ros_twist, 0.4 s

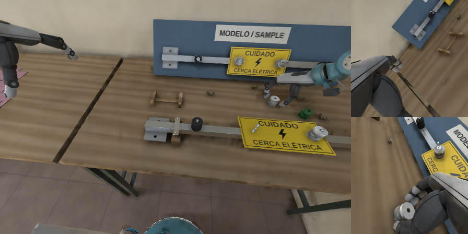R 613 -338 29, -1 0 -100, 73 68 0, 47, tips 15 16 124, 21 77 125, 4 78 125. L 432 341 212, -1 0 -100, -97 26 1, 96, tips 15 33 110, 21 -126 110, 4 -126 112. Base. Head 6 51. Camera 179 8 412, 62 6 -78, 10 -99 0

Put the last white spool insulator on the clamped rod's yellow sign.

right_twist: {linear: {x: -0.001, y: 0.000, z: -0.004}, angular: {x: 0.00, y: 0.00, z: 0.00}}
right_gripper: {position: 0.040}
right_thumb: {thumb_x: 0.000, thumb_y: 0.015, thumb_z: 0.000}
right_index: {index_x: 0.000, index_y: -0.013, index_z: 0.000}
right_middle: {middle_x: 0.000, middle_y: -0.015, middle_z: 0.000}
left_twist: {linear: {x: 0.000, y: 0.000, z: 0.000}, angular: {x: 0.00, y: 0.00, z: 0.00}}
left_gripper: {position: 0.096}
left_thumb: {thumb_x: 0.000, thumb_y: 0.000, thumb_z: 0.000}
left_index: {index_x: 0.000, index_y: 0.000, index_z: 0.000}
left_middle: {middle_x: 0.000, middle_y: 0.000, middle_z: 0.000}
cmd_vel: {linear: {x: 0.000, y: 0.000}, angular: {z: 0.000}}
head: {pan: 0.00, tilt: 0.00}
